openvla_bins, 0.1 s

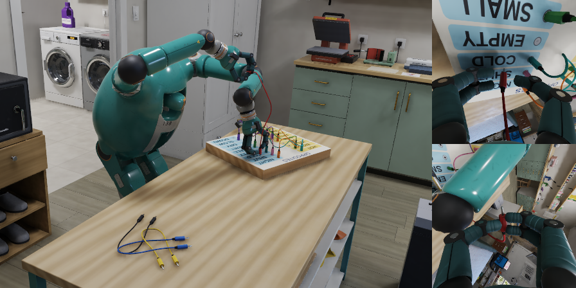R 133 -270 1663, 74 41 53, 40 -90 14, 4, tips 0 -12 129, 12 9 130, -12 9 130. L 174 28 1751, 31 88 35, 71 -46 53, 29, tips 0 24 130, 12 -23 131, -12 -23 131. Base. Camera 705, 6 -93 -35

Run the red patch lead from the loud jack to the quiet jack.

128 128 128 128 128 128 0 128 128 128 128 128 128 128 128 128 130 130 126 128 128 128 59 128 128 128 128 128 128 128 128 128 128 128 128
